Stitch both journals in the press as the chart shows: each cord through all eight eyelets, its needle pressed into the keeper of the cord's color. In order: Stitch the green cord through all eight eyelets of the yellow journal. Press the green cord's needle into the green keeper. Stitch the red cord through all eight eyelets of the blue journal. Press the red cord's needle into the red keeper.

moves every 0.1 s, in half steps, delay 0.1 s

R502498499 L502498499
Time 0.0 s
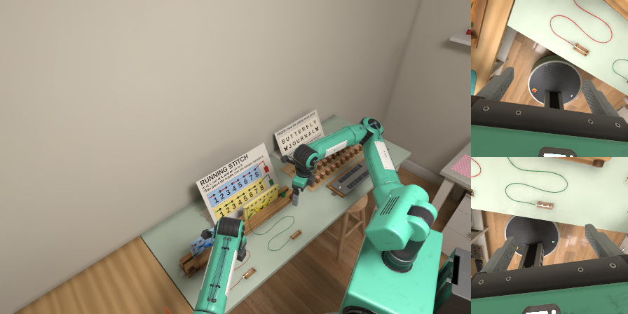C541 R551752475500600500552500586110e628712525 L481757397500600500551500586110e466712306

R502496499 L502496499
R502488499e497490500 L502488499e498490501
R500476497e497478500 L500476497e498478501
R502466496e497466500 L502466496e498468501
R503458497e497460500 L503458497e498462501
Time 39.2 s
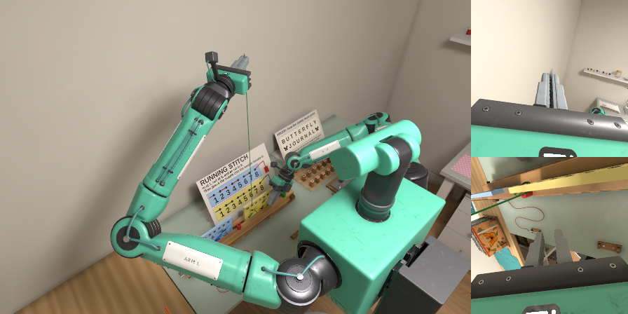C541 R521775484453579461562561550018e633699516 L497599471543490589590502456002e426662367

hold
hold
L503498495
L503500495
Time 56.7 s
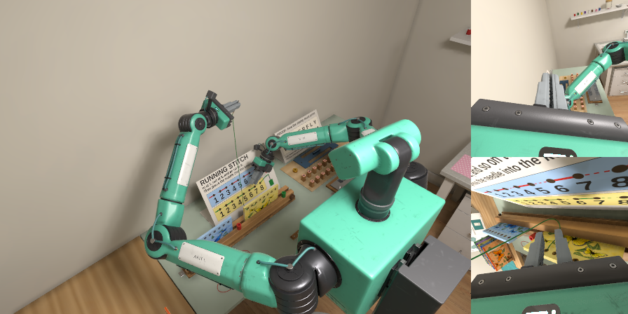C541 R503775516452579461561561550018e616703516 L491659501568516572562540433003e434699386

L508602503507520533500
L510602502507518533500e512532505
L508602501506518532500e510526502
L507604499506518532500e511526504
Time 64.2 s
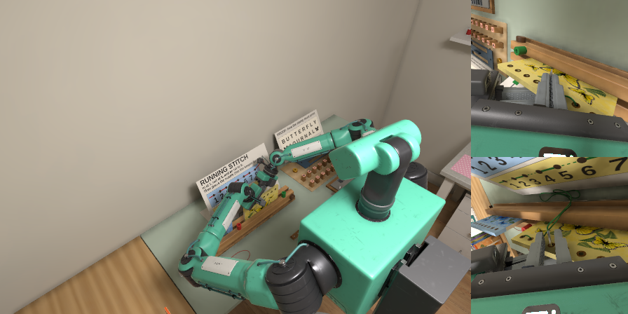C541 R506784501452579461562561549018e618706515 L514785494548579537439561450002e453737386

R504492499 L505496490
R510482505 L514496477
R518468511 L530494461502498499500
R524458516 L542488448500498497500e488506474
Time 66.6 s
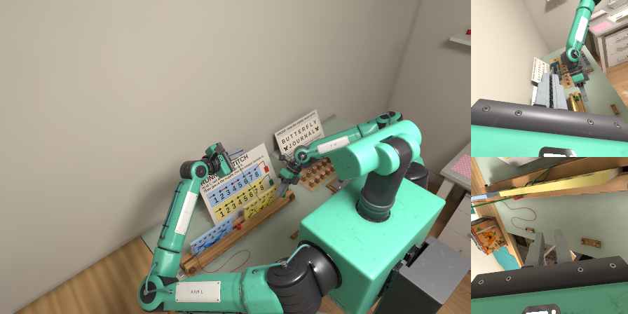C541 R531774493452579462562561549018e644697514 L492685473571520568548557433003e430719358

L511386506497482469500e489450528
R502500496 L518388508495484470500e488446529
R502500496 L526388509495484470500
R500500497 L532390509496484471500
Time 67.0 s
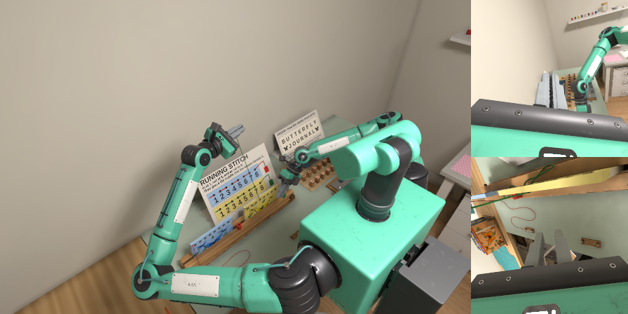C541 R531774493452579462562561549018e644697513 L494660475564507576568540439003e427708363

R499500496 L536392511496482471500
R499500496 L535394512495482470500
L533396511495484470500
R499500498 L533396511496484471500
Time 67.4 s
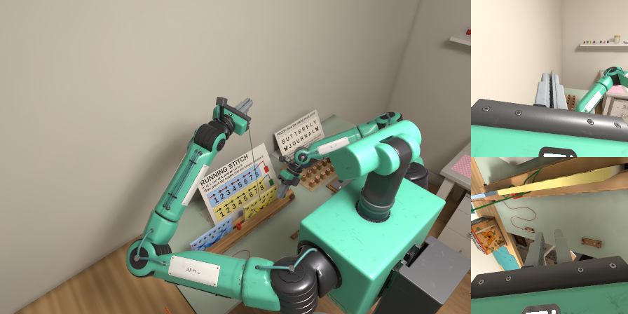C541 R531775492452579462562561549018e644698513 L501636478554497584583521448003e427692372

L528412508498486476500
R499500496 L520438504497490481500
L511466501498494489500
L503486497
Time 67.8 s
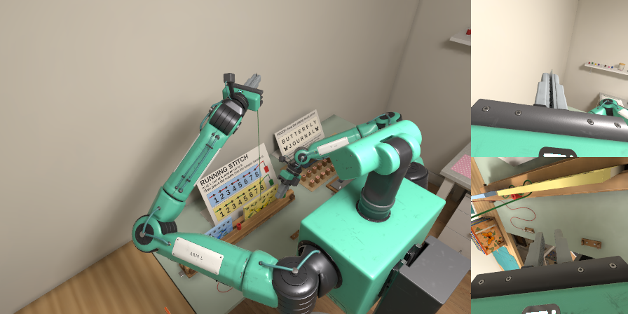C541 R530775493452579462562561549018e644698514 L507618481544491589590504456003e431682383

hold
R500498497
L500498494
hold
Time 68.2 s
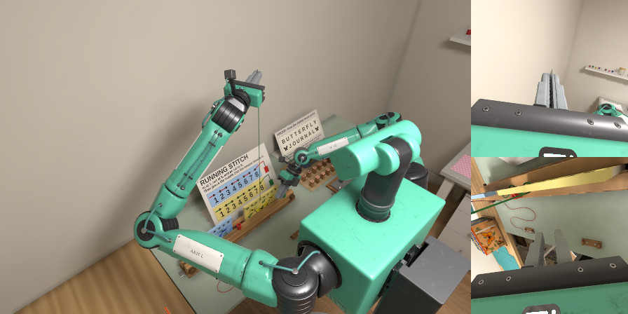C541 R530775492452579462562561549018e644698514 L508616481543490590590502457003e431681385

hold
L500500494
L502500493
L500498494
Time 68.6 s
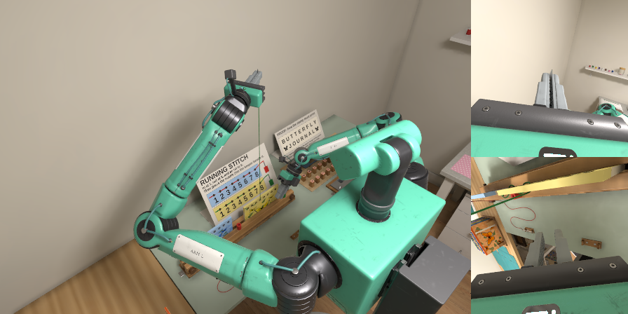C541 R530775492452579462562561549018e644698514 L508616481543490590590502457003e431681384

hold
hold
hold
hold
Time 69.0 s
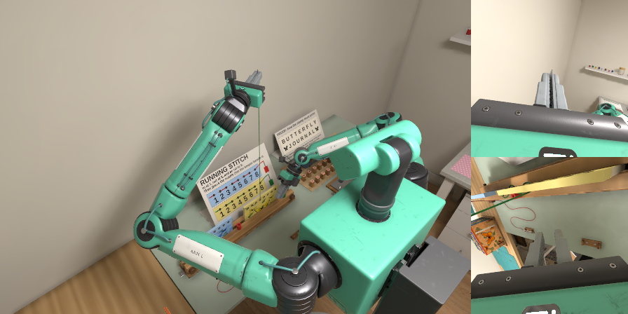C541 R530775492452579462562561549018e644698514 L508616481543490590590502457003e431681384

hold
hold
hold
hold
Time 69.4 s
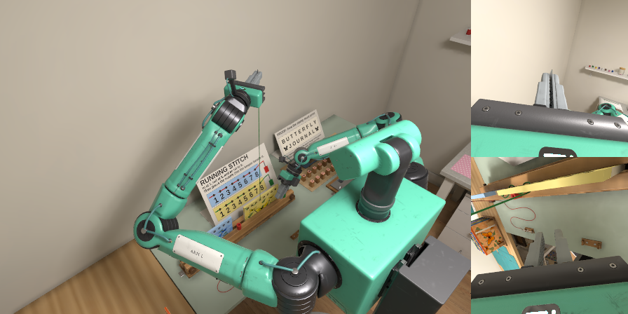C541 R530775492452579462562561549018e644698514 L508616481543490590590502457003e431681384

hold
L503514497496500498500
L504536499490498495500
L507566499482496492500
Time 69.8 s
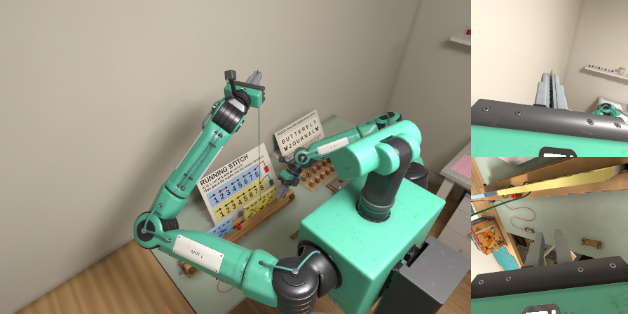C541 R530775492452579462562561549018e644698514 L508617481543491590590501457003e431682384

L510590502474494488500
L513602502470494486500
L513608502470494486500
L513610502470494486500
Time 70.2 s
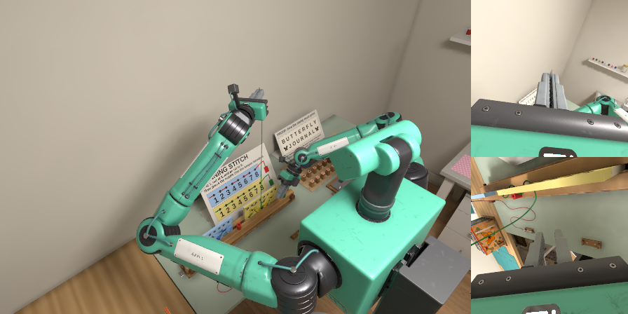C541 R530775492452579462562561549018e644698514 L510636482539504592591487461003e432689384

L513610502469494485500e505540496
L511608501469494485500
L511608501470494486500
L511606501470494486500
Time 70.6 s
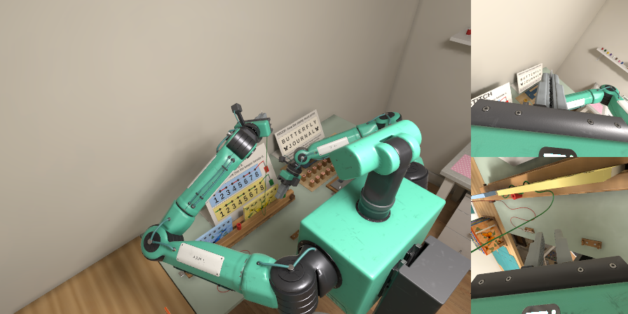C541 R530775492452579462562561549018e644698514 L512660483536521591590468471003e433699383

L511608501467492486500
L508610501467492486500
L508608501470494486500e510540494
L506606500470494486500
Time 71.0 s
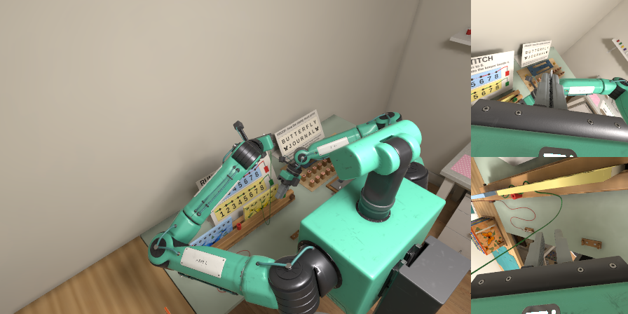C541 R530775492452579462562561549018e644698514 L515685484535539585587453486003e435709383

L503608500469494485500
L503610500469494485500
L503608500470494486500
L500604500470494486500
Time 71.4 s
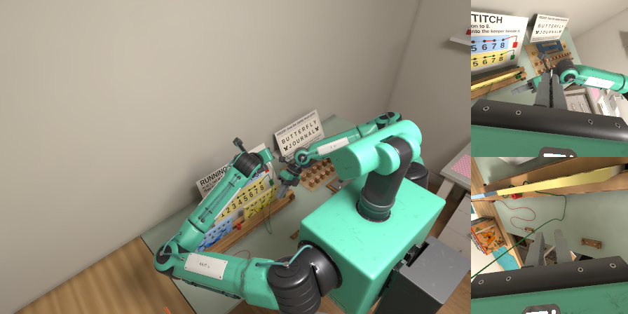C541 R530775492452579462562561549018e644698514 L516709484536554576582442502003e438719382

L497606500470492486500e513532494
L496606501470492486500e513530494
L496606501470494486500e517532496
L494606500469494485500e519532497
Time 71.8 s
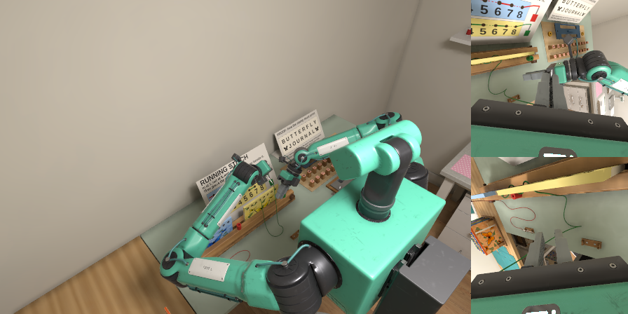C541 R530775492452579462562561549018e644698514 L515733485539567564575437520003e441727380

L494606500469494485500
L494602502470494486500
L495602504473494487500
R499500496 L502596509477494488500
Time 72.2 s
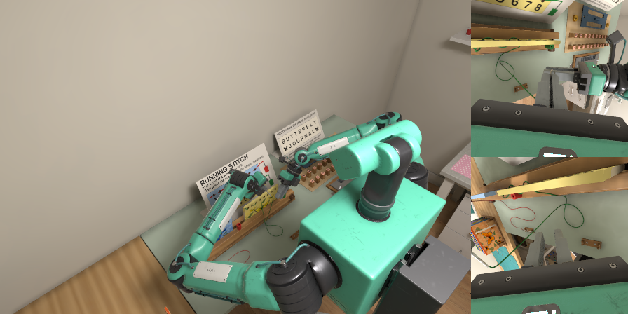C541 R530775492452579462562561549018e644698514 L514757486544576548567436539003e446734380

R495504494 L510590515482494492500
R493510492 L521578524490498498500
R492512491 L526568530497500500500e536518532
R495508491 L522548526
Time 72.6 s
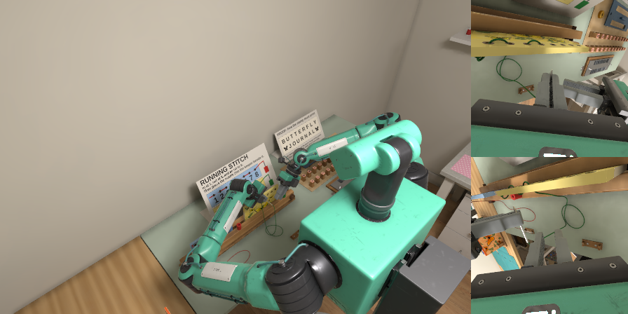C541 R529777492452579462562561549018e642698514 L517777490548579539561439550003e454741383

R496504493 L516530518500498500500
L508514506
R499500496 L502502499
hold
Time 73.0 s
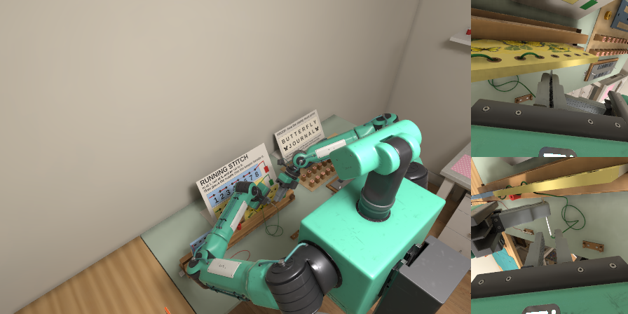C541 R529778491452579462562561549018e641699514 L521785495548579538561439551003e458743387

hold
hold
hold
L499496498
hold
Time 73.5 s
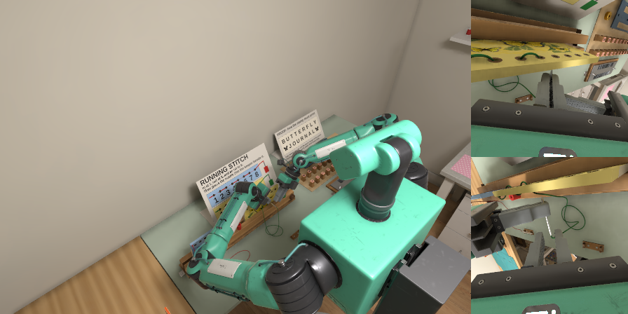C541 R529778491452579462562561549018e641700514 L521785495547579539561439551003e458743387

L499496498
hold
hold
hold
R493506492501498502500
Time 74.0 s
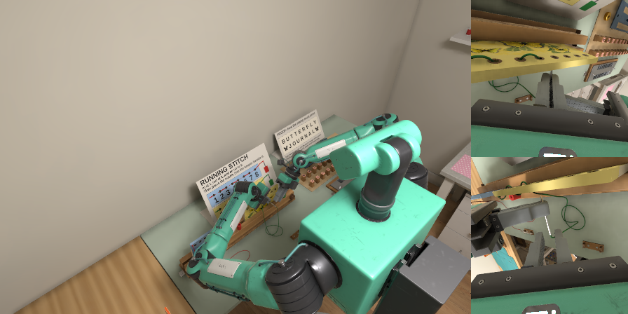C541 R529778491452579462562561549018e641700514 L520785495547579539561439551003e458743387

R487514488503496503500
R484520485503496503500
R485522486503496500500
R489516491503498500500
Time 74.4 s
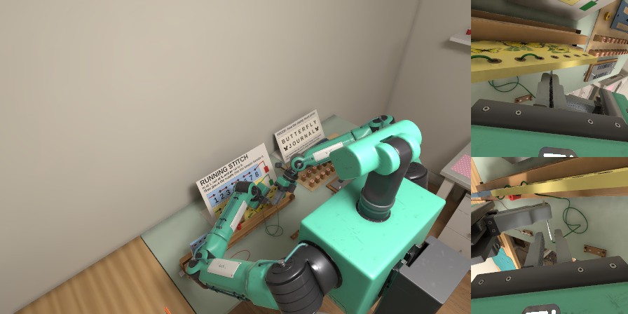C541 R526782489452579462559562552018e638702514 L520785495547579539561439551003e458743387

R493508492
hold
hold
R500498497500500500482
